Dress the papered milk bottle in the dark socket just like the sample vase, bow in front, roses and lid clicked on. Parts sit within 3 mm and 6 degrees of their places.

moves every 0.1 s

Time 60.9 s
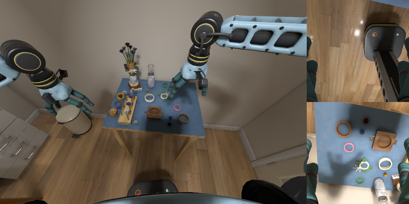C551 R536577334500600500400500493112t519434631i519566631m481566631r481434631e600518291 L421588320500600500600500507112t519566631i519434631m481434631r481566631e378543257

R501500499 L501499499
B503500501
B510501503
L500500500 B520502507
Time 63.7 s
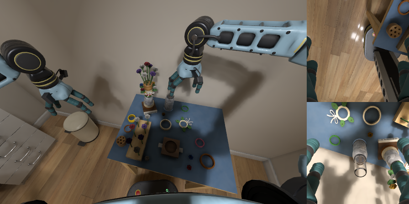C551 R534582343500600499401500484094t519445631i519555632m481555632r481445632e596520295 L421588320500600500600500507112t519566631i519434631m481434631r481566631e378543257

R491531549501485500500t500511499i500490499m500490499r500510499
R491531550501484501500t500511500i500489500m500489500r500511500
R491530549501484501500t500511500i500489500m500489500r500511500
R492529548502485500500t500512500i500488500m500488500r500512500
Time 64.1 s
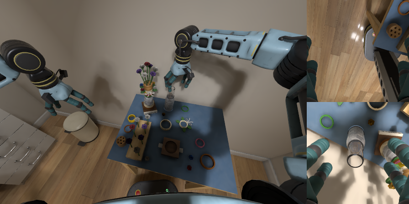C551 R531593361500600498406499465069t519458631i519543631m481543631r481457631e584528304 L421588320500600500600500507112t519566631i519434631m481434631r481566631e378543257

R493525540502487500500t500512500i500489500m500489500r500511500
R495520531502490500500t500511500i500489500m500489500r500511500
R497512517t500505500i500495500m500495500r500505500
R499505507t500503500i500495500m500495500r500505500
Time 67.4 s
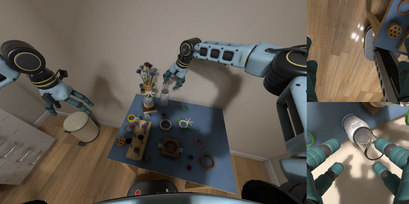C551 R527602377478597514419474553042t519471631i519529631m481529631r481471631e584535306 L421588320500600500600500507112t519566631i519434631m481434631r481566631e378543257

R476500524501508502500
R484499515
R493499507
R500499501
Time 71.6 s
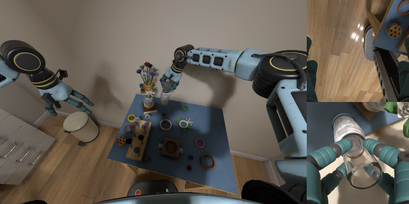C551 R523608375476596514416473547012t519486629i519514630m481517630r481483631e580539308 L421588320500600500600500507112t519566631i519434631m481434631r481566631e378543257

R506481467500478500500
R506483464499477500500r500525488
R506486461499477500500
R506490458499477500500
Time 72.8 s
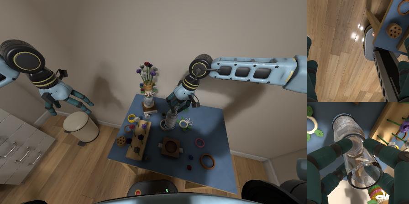C551 R527602329474596492409473470012t519486629i519514630m481517630r481483631e604534294 L421587320500600500600500507112t519566631i519434631m481434631r481566631e378543257

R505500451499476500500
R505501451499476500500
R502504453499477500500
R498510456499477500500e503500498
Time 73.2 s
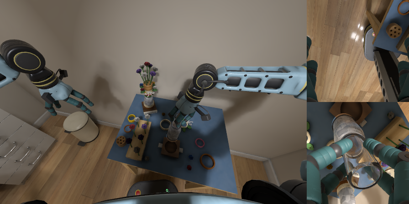C551 R529604313478596485421473445012t519486629i519514630m481517630r481483631e609535290 L421587320500600500600500507112t519566631i519434631m481434631r481566631e378543257

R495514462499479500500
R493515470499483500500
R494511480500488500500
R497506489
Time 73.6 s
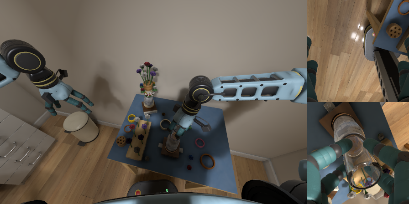C551 R527609303481596481433473431012t519486629i519514630m481517630r481483631e608535291 L421588320500600500600500507112t519566631i519434631m481434631r481566631e378543257

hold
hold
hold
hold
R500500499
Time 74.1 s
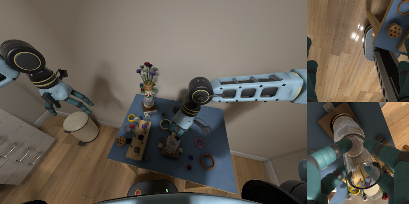C551 R526609303481596480434473430012t519486629i519514630m481517630r481483631e607536291 L421587320500600500600500507112t519566631i519434631m481434631r481566631e378543257

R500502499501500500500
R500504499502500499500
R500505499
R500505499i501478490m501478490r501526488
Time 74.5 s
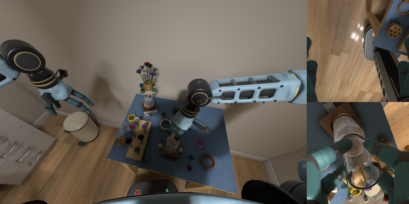C551 R526611303482597482433475430012t519486629i519514630m481517630r481483631e607536292 L421587320500600500600500507112t519566631i519434631m481434631r481566631e378543257

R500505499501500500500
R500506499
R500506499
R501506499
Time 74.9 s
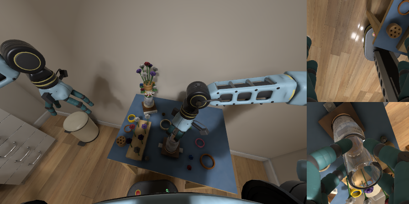C551 R526613303482597483434475430012t519486629i519514631m481517630r481483631e606537293 L421587320500600500600500507112t519566631i519434631m481434631r481566631e378543257

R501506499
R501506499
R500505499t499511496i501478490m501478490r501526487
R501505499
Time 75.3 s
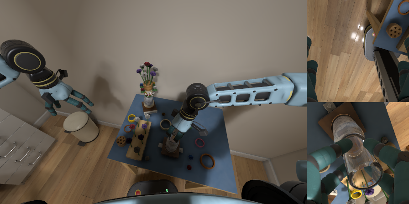C551 R526615303482597483434475430012t519486629i519515631m481517630r481484631e606538293 L421587320500600500600500507112t519566631i519434631m481434631r481566631e378543258

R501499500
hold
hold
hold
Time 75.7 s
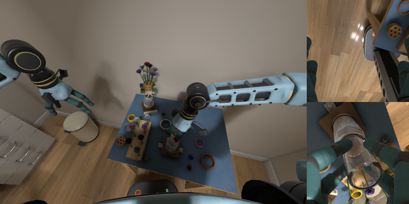C551 R526614303482597482434475430012t519486630i519515631m481517630r481484631e606537293 L421588320500600500600500507112t519566631i519434631m481434631r481566631e378543257

Ri501478490m501478490r501525488
Ri501478490m501478490r501525488
Rt499506498i501487495m501487495r501515494
Rt500501500i500499500m500499500r500501500
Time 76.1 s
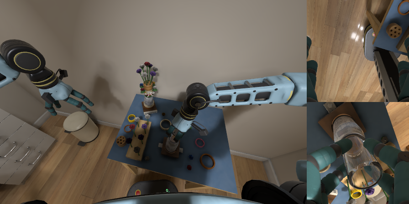C551 R526614303482597483434475430013t519486630i519515631m481517630r481483631e606537293 L421587320500600500600500507112t519566631i519434631m481434631r481566631e378543257

Rt500498500i500502500m500502500r500498500
Rt500496500i500504500m500503500r500497500
Rt500490500i500510499m500508499r500491499
Rt499475500i500525499m500523499r500477499
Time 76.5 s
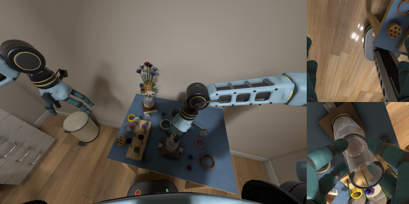C551 R526614303482597483434475430028t519478630i519522631m481524631r481477631e606537293 L421587320500600500600500507112t519566631i519434631m481434631r481566631e378543257

Rt500467501i500539497m500538498r500468499
Ri500529499m500527500r500474500
Rt500487500i500515500m500514500r500485500
Ri500503501
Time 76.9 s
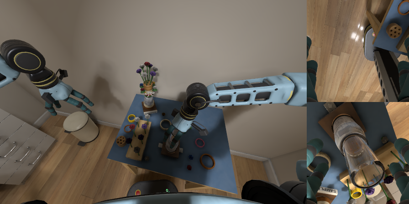C551 R526614303482597483434475430089t519449631i519553631m481553631r481449631e606537293 L421587320500600500600500507112t519566631i519434631m481434631r481566631e378543257

Ri500499501m500499500
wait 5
R500493499
R500479499
R501466498
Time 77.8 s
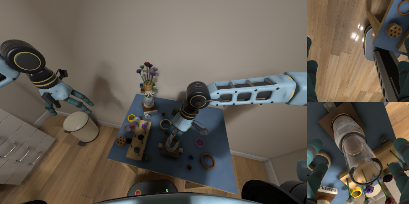C551 R526612303482597483433475430088t519449631i519552631m481552631r481448631e607537292 L421587320500600500600500507112t519566631i519434631m481434631r481566631e378543257

R501458498
R504462497499502498500
R509473496497504496500
R516485493494507493500
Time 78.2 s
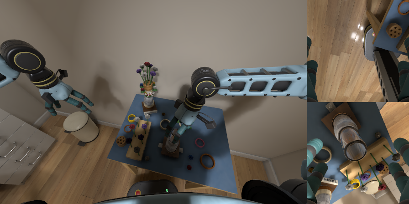C551 R527599302483597482431476431088t519449631i519552631m481552631r481448631e609532290 L421587320500600500600500507112t519566631i519434631m481434631r481566631e378543257

R522493491492510490500
R527496489490512488500
R530497488489513487500
R530500487488514488500
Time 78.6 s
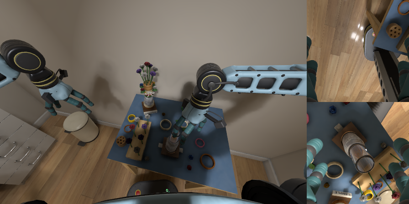C551 R536597299493596473420478444088t519449631i519552631m481552631r481448631e611532287 L421587320500600500600500507112t519566631i519434631m481434631r481566631e378543257

R530505488487514489500e507502492
R527511489485514490500
R525517491484514492500
R522523492484513493500
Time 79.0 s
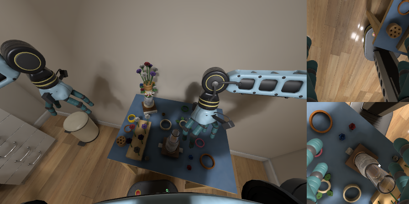C551 R546600295498591458409480463088t519449631i519552631m481552631r481448631e614534284 L421588320500600500600500507112t519566631i519434631m481434631r481566631e378543257

R521526492483513494500
R520527492483513494500
R520527492483513495500
R520527492484513495500
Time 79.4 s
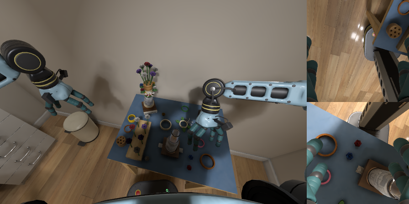C551 R553609292495580440403481482088t519449631i519552631m481552631r481448631e615539284 L421588320500600500600500507112t519566631i519434631m481434631r481566631e378543257

R521527492484513495500e503519499
R521527492484513495500e502520499
R520527492484513495500
R520528492484513495500
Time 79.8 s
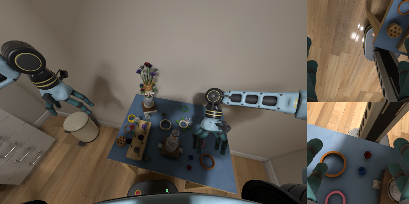C551 R560619289488566426401485502088t519449631i519552631m481552631r481448631e616546283 L421588320500600500600500507112t519566631i519434631m481434631r481566631e378543257

R520527492484513495500e499521500
R520528492484513495500e498521501
R520527491484513495500e497522501
R519525492485512495500e494518505
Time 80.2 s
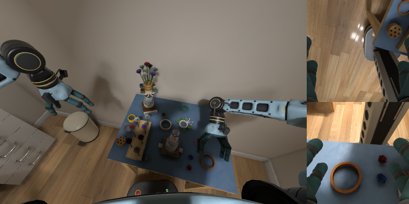C551 R567628286479550416402493521088t519449631i519552631m481552631r481448631e615553284 L421588320500600500600500507112t519566631i519434631m481434631r481566631e378543257

R515520493488510496500
R510515495492507497500
R505508497
hold
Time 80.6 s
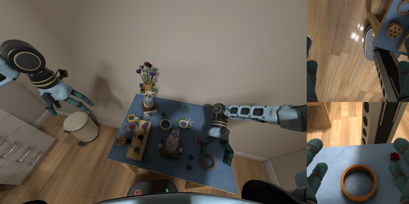C551 R571634284472541413405500531088t519449631i519552631m481552631r481448631e613558285 L421587320500600500600500507112t519566631i519434631m481434631r481566631e378543257

hold
R500499499
hold
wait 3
R499499499
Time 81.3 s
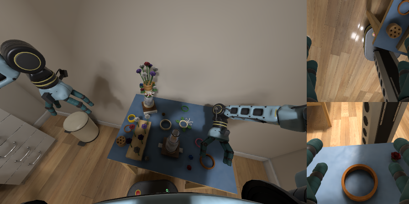C551 R571634284472541413405500531088t519449631i519552631m481552631r481448631e614557285 L421587320500600500600500507112t519566631i519434631m481434631r481566631e378543257

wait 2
R500500499
hold
R500501499
R499511499
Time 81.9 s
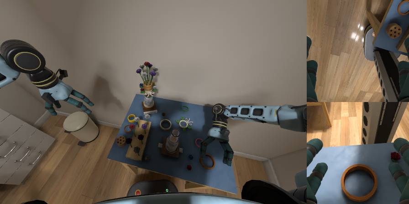C551 R571634284472541413405500531088t519449631i519552631m481552631r481448631e613558285 L421587320500600500600500507112t519566631i519434631m481434631r481566631e378543257

R499523499
R499532499
R499534499500500500500
R500529499
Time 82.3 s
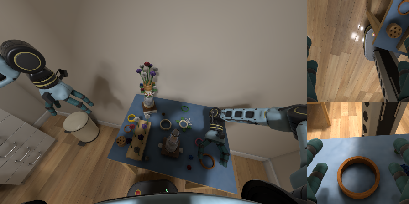C551 R571644284472540413405500531088t519449631i519552631m481552631r481448631e609563288 L421587320500600500600500507112t519566631i519434631m481434631r481566631e378543257

R500521498
R500512499
R500505499
hold
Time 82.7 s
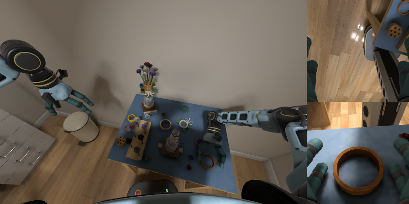C551 R571650284472540413405500531088t519449631i519552631m481552631r481448631e606567290 L421587320500600500600500507112t519566631i519434631m481434631r481566631e378543257

hold
Rm500494500r500506500
Rm500486501r500514501
Rm500486501r500514501
Rm500486500r500514500
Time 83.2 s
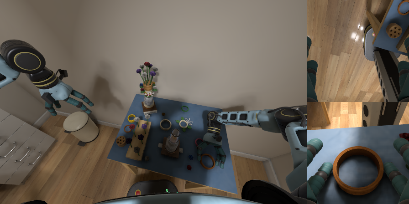C551 R571650284472541413405500531088t519449631i519552631m481542631r481458632e606567290 L421587320500600500600500507112t519566631i519434631m481434631r481566631e378543257

Rm500486499r500513499
Rr500514499
hold
hold
hold
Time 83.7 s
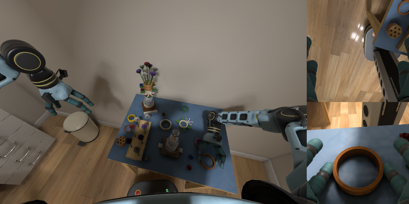C551 R571650284472541413405500531088t519449631i519552631m481541631r481459632e606567290 L421587320500600500600500507112t519566631i519434631m481434631r481566631e378543257

R498486500e507496495
R496472501500501500500e514489490
R488457504500502500500
R481449507500503500500
